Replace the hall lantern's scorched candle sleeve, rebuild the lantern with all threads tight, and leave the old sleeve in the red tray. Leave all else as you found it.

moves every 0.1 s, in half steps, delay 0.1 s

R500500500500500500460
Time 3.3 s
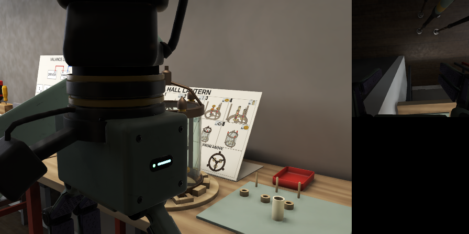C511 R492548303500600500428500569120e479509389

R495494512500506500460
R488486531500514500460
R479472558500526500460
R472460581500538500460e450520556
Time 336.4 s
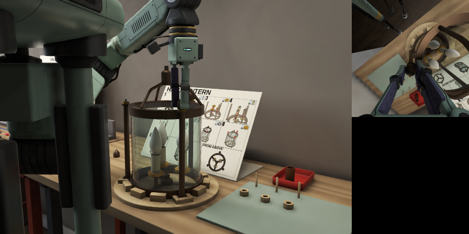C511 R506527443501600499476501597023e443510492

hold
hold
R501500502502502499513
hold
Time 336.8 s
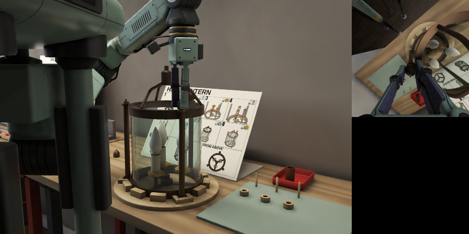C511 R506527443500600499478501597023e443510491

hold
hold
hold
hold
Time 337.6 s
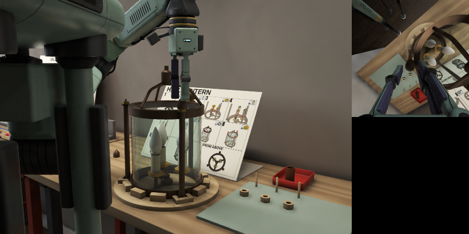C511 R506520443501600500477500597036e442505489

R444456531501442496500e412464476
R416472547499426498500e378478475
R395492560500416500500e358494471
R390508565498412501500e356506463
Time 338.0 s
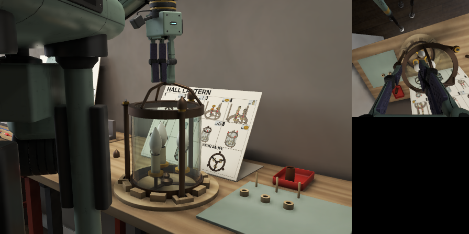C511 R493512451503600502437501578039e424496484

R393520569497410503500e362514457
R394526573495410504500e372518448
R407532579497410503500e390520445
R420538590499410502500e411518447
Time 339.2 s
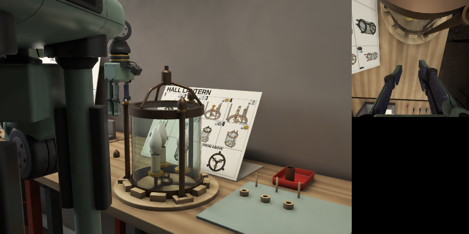C511 R457545506500600499450499413039e379505467

R468590591504410501500e495534518
R468590591502410501500
R471590592502410501500e507532525
R475588593502410499500e511552536
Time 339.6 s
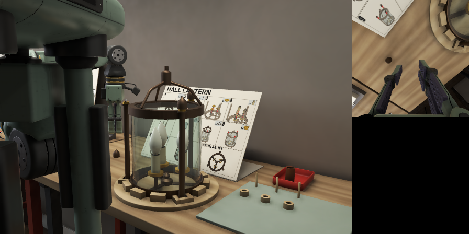C511 R450563525500600499513499401039e378512471

R481586591502416499500e516552539
R488574581502428501500e520538534
R492552559502446501500e520520525
R499530534502468501500
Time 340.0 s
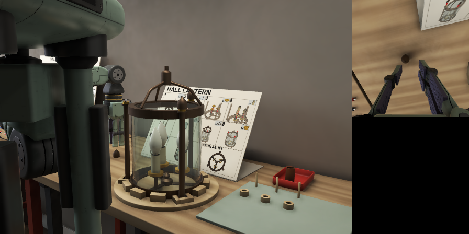C511 R445579542500600499565499424039e381521478

R502512514
hold
R502500501502500499500
hold
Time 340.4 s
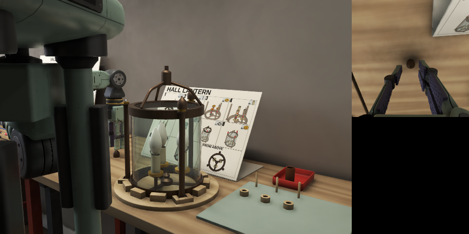C511 R445582545500600499571500430039e383522480

hold
R502520499500500500496
R502540501
R502544501
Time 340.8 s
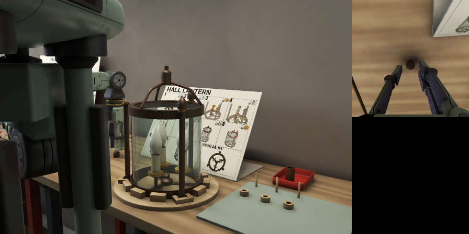C511 R445584545500600500571500430039e383523480

R502532499
R501516498
hold
hold
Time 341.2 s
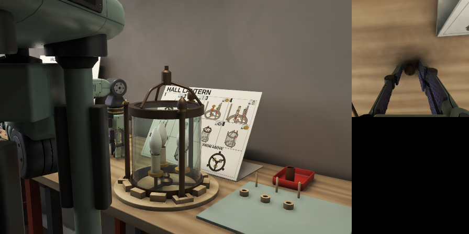C511 R446590545500600500571500430037e382526481

R501500502500500500484
hold
R500500500
hold
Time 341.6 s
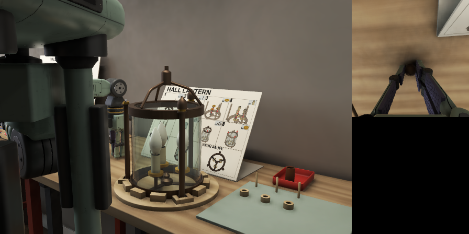C511 R446590545500600500571500430024e382526481

hold
R500500500500500500495
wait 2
R499484498500498500500
R502468491500490500500
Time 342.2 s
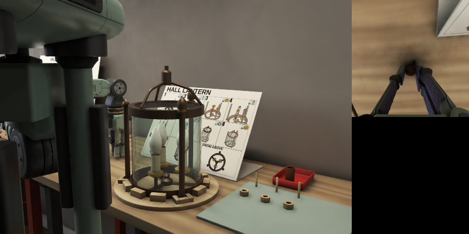C511 R446589545500600500571500430023e382526481

R509444468500470500500
R519428444500450500500
R524414426500436500500e487458470
R530406416498426501500e488466472
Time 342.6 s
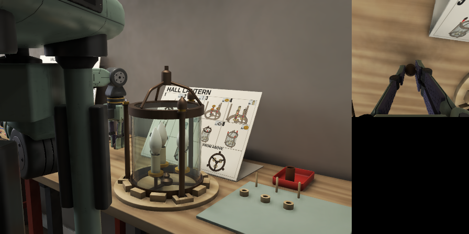C511 R448577537500600501587500450023e381519477

R529406412498424501500e489474478
R530402410498422501500e494460473
R530404410498422499500e500462477
R530406410498422499500e505466482
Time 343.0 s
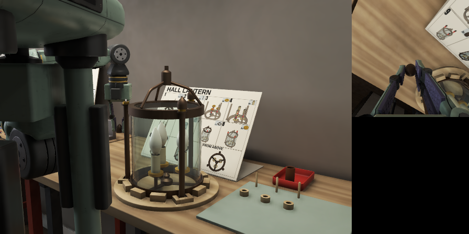C511 R454557519500600501600500503023e379512471

R530406410498422501500e509462481
R531408408498422501500e514462483
R533406405498422499500e518466491
R532412403498424499500e519470494
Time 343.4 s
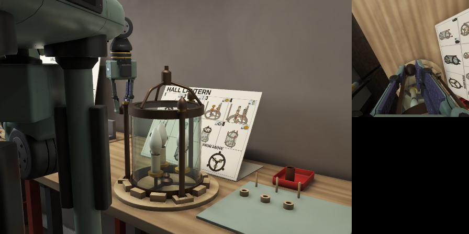C511 R460538500500600501583499556023e380504467

R530418402496424501500e522456481
R525426401498426501500e520450469
R519446422498444501500e513466480
R510464443498460499500e509486495
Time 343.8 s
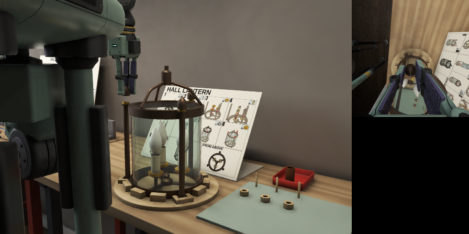C511 R466522480500600501544499590023e383495462

R505484474496480499500e506500505
R502494491
hold
hold
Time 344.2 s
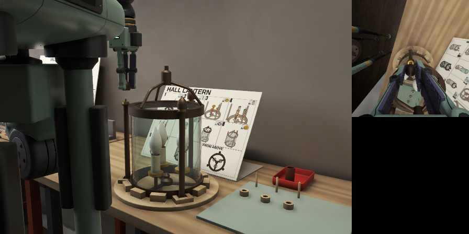C511 R467519475500600500533500595023e385493462

R500514500
R502526499
R502532499
R500530500
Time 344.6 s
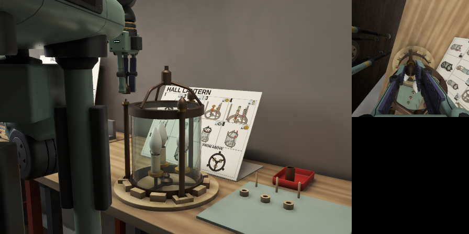C511 R467522475500600500533500594023e384494462

R500522500
R500514500
hold
hold
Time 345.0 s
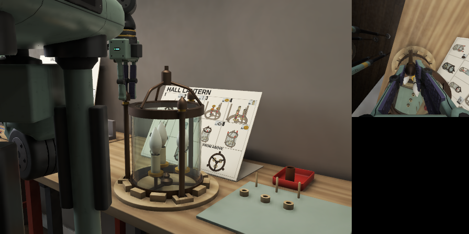C511 R467526475500600499533501594023e383496462

hold
R500504500502546499500e507532538
R500504500502594499500
R502504501500616500500
R502504501498616501500e517542545
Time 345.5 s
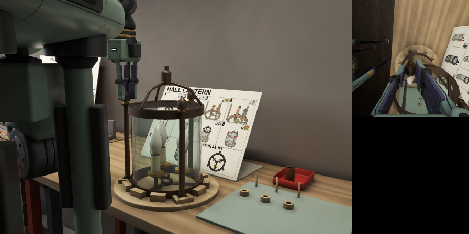C511 R467526475500600500560500580023e384501469

R502504501500618500500e509518518
R502502501499618498500e501506504
R502502501499620498500e501506504
R502502501499616498500e501504502
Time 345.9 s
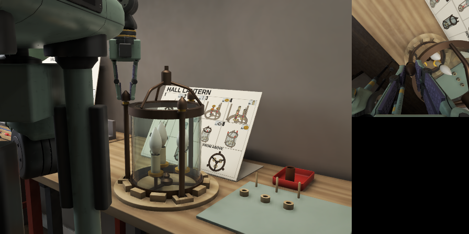C511 R467526475500600500600500508023e387507475

R502502499499616498500e501504502
R502502499499620498500e504508507
R504502499500618500500e506514515
R504502499500618500500e506512513
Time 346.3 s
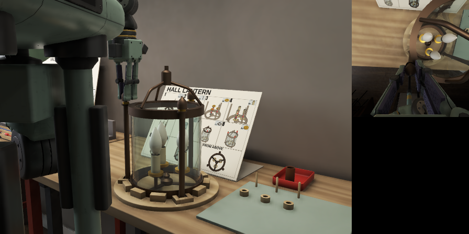C511 R467526475500600500573500432023e387508476

R502502499498618499500e502506506
R502502499498616499500e498502501
R502502499500616500500e500502500
R501502498500616500500e500502500
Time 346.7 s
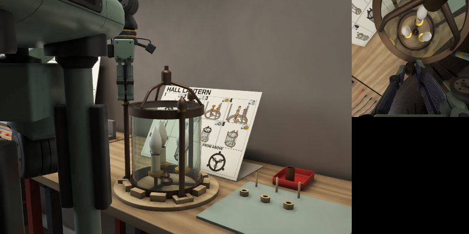C511 R467526475500600500498500400023e388509477

R501502498498618501500e500500500
R501502498498616501500e500500500
R501502498498620501500e501502502
R501502498498620501500e501502502
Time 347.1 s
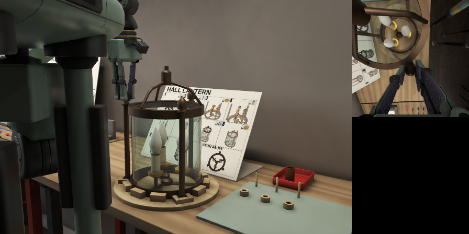C511 R467526475500600500425500434023e388509477

R501502498498616501500e498500499
R499502498500616500500e498500499
R499502498500618500500e498500499
R500502500498618501500e500500500
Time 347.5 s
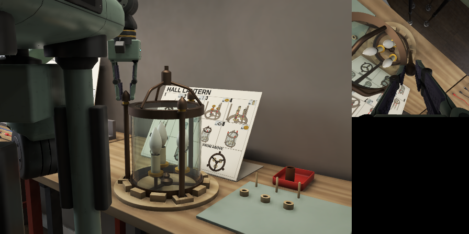C511 R467526475500600500401500512023e388509477

R500502500498620501500e500500500
R500502500500610500500e500500500
R500502500500570500500e500500500
hold
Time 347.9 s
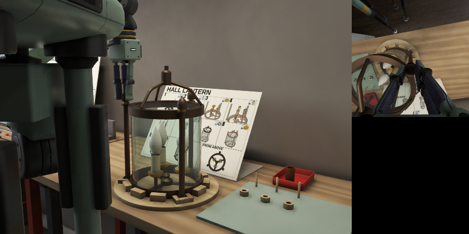C511 R467526475500600500441500581023e388509477

hold
hold
R500500500500500500500
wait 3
R500500500500500500510
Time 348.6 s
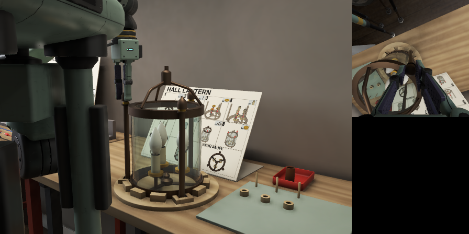C511 R467526475500600500452500588023e388509477

R500500500500500500508
hold
hold
R500500500500482500500
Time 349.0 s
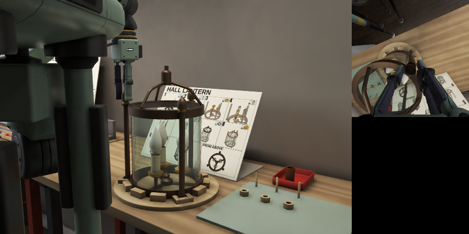C511 R467526475500600500452500588032e388509477

R502502499500438500500e480460460
R500502500500402500500
R500500500500386500500
R500498500500384500500e488458451
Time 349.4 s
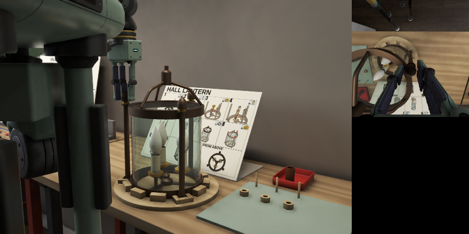C511 R467527474500600500416500555031e385502470

R501498502500384500500e499490488
R501500502500386500500e502506508
R501500502500382500500e502504506
R500500500500382500500e500500500
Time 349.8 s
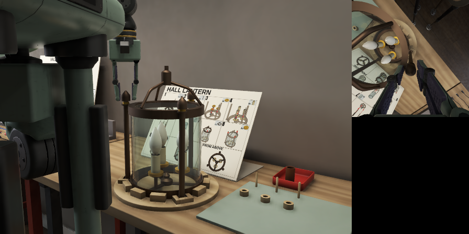C511 R467527475500600500403500475031e383498465

R499500498502384499500e499500498
R500500500500382500500e499498498
R500500500500384500500e501496498
R500500500500384500500e501498498
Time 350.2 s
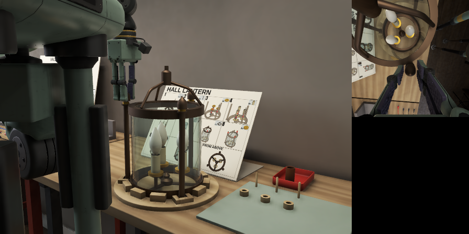C511 R467526475500600500454500411031e383498465

R500500500500384500500e499500498
R500500500500382500500e502504506
R500500500500384500500e502504506
R500500500500384500500e501502502
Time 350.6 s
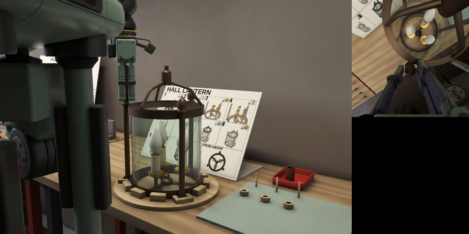C511 R467526475500600500534500406031e383497465

R500500500500380500500e499498498
R500500500500384500500e499498498
R500500500500382500500e499498496
R500500500500384500500e501498496
